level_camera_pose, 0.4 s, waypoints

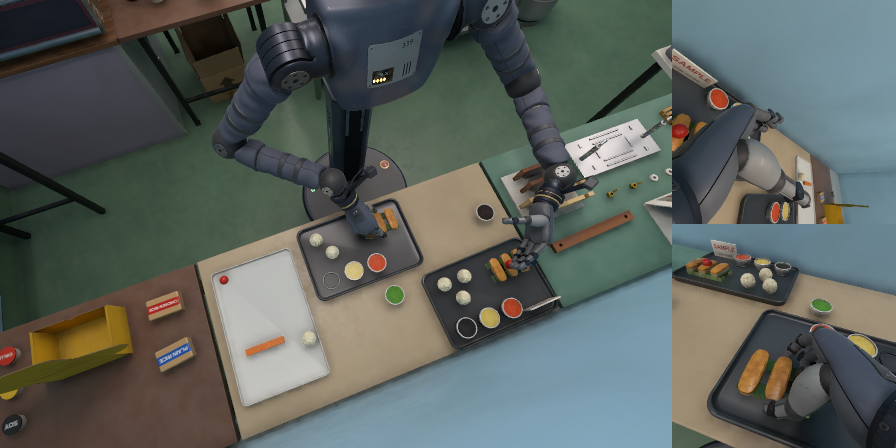R 119 1002 328, 47 87 17, 34 0 -94, 44, tips 15 6 124, 15 86 125, 6 45 65, -10 42 57, -22 41 52. L 422 819 214, -92 -9 -39, -33 -36 87, 96, tips 15 12 123, 21 -106 124, 4 -106 125, -13 -107 122, -28 -104 102. Base. Camera 1041, -1 95 31, 100 1 0
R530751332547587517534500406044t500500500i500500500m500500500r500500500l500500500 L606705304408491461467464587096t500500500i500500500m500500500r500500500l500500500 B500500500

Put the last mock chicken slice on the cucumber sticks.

R530750332547587517535500406049t500497500i500504500 L605705304
